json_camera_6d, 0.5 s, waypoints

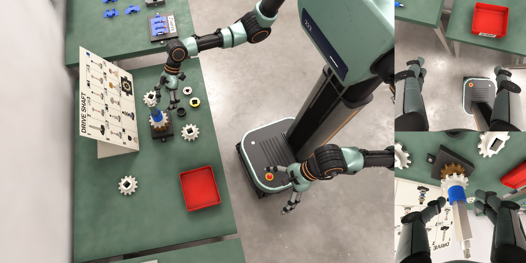R -140 -117 1146, -26 79 56, 71 55 -44, 54, tips 0 -36 145, 12 35 147, -12 35 147. L 272 198 931, -41 51 76, -34 -86 39, 126, tips 0 75 145, 12 -74 147, -12 -74 147. Base. Camera 1155, -7 -39 -92
{"right": {"position": [-0.140, -0.117, 1.146], "rotation": [0.655, -0.278, 0.703, 0.709, 0.549, -0.443], "gripper": 0.054, "thumb": [0.000, -0.036, 0.145], "index": [0.012, 0.035, 0.147], "middle": [-0.012, 0.035, 0.147]}, "left": {"position": [0.272, 0.198, 0.931], "rotation": [-0.849, 0.098, -0.520, -0.338, -0.856, 0.391], "gripper": 0.126, "thumb": [0.000, 0.075, 0.145], "index": [0.012, -0.074, 0.147], "middle": [-0.012, -0.074, 0.147]}, "base": [0.000, 0.000, 0.000]}

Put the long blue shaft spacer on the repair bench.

{"right": {"position": [-0.175, -0.084, 1.148], "rotation": [0.661, -0.271, 0.700, 0.700, 0.558, -0.445], "gripper": 0.045, "thumb": [0.000, -0.031, 0.145], "index": [0.012, 0.031, 0.147], "middle": [-0.012, 0.030, 0.147]}, "left": {"position": [0.271, 0.199, 0.931], "rotation": [-0.849, 0.099, -0.520, -0.338, -0.856, 0.390], "gripper": 0.126, "thumb": [0.000, 0.075, 0.145], "index": [0.012, -0.074, 0.147], "middle": [-0.012, -0.074, 0.147]}, "base": [0.000, 0.000, 0.000]}
